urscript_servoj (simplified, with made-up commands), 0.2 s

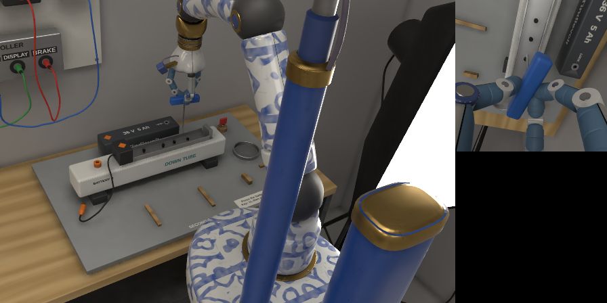R joints -10 26 -16 91 8 63 5, 545 -11 1070, 1 1 -100, 98 -21 1, 9, tips 0 -18 145, 6 8 142, -4 8 141. Torso joints 582. Base. Camera -475 548 1797, 65 -46 -61, -50 -86 11
servoj([-0.1789, 0.4498, -0.2754, 1.5912, 0.1411, 1.1063, 0.0789])
rq_move(239)
set_thumb([0.000, -0.018, 0.145])
set_index([0.006, 0.008, 0.142])
set_middle([-0.004, 0.008, 0.141])
set_torso([0.582])
set_base([0.000, 0.000, 0.0000])

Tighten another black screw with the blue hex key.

servoj([-0.1123, 0.4433, -0.1725, 1.5838, 0.0958, 1.1135, -0.3456])
rq_move(190)
set_thumb([0.000, 0.018, 0.119])
set_index([-0.026, -0.015, 0.105])
set_middle([0.026, -0.015, 0.107])
set_base([0.000, 0.000, -0.0001])
